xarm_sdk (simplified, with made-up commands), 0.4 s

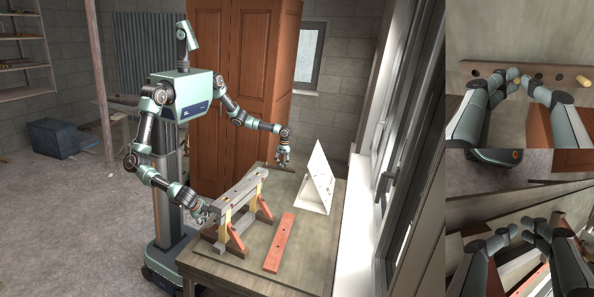R 418 -287 89, -2 62 -79, -15 78 61, 3, tips 0 -11 146, 12 10 147, -12 9 147. L 459 504 54, 1 0 -100, -98 -22 -1, 1, tips 0 9 146, 12 -9 147, -12 -8 147. Base. Camera 1072 -1170 915, -50 77 -40, 83 56 3
right.set_servo_cartesian([418.3, -286.8, 89.1, 142.2, 4.4, -172.7])
right.set_gripper_position(21)
right.move_thumb(0.0, -10.7, 145.6)
right.move_index(11.5, 9.6, 146.7)
right.move_middle(-11.5, 9.4, 146.7)
left.set_servo_cartesian([459.4, 503.8, 53.9, -179.6, 0.0, -77.4])
left.set_gripper_position(5)
left.move_thumb(0.0, 9.2, 145.8)
left.move_index(11.5, -9.0, 147.1)
left.move_middle(-11.5, -8.5, 146.7)
base.move(0.0, 0.0, 0.0)

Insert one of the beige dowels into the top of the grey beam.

right.set_servo_cartesian([418.2, -286.7, 89.0, 142.2, 4.4, -172.7])
right.move_thumb(0.0, -10.5, 145.9)
right.move_middle(-11.5, 9.7, 146.8)
left.set_servo_cartesian([467.0, 484.4, 101.0, -176.8, -1.0, -72.9])
left.set_gripper_position(4)
left.move_thumb(0.0, 6.7, 145.0)
left.move_index(11.5, -6.5, 146.2)
left.move_middle(-11.5, -7.3, 146.1)
base.move(0.0, 0.1, 0.0)
